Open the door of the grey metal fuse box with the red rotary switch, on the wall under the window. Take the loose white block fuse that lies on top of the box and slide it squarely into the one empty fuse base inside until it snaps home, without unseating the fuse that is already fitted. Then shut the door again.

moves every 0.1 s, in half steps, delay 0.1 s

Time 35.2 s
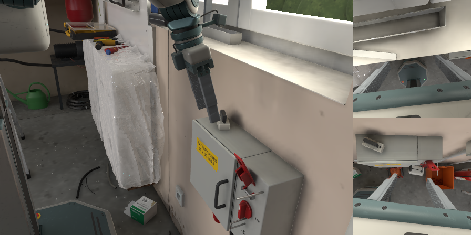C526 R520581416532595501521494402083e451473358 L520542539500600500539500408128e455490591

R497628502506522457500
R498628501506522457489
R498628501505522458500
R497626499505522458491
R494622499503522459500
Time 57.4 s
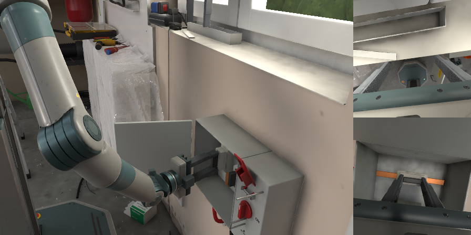C526 R535642461580500561500400500049e446575379 L520542539500600500539500408128e455491591

hold
R496498501
R492498498
R476496487
R456496475
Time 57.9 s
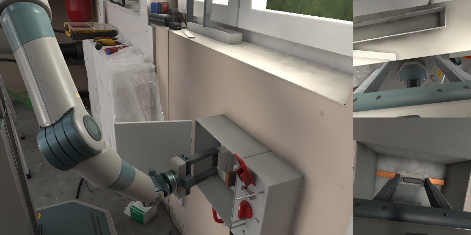C526 R534642461580500561500400500070e446575379 L521542539500600500539500408128e455491591

R432496462
R415496454502502499497
R399496456509508506500
R392496463515512511500
R392494475524518517500
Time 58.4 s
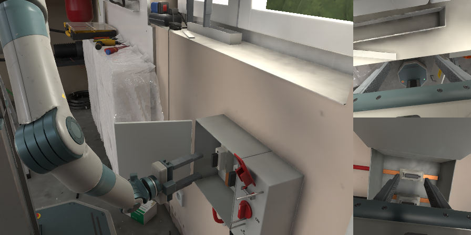C526 R518642452581500558502400497070e440572372 L520542539500600500539500408128e455491591

R399494485529522521500
R403494490532524524493
R407494492532524524490
R405494493532524524500
R405494493532524524496
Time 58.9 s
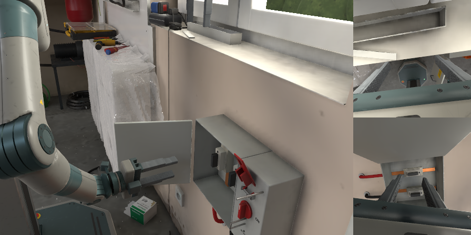C526 R497641449589504545517405475057e428572367 L520542539500600500539500408128e455491591

R404496491532524524500
R405496490532524524496e452508494
R405496490532524524500e453508496
R405496490532526524496
R406498487530526526500
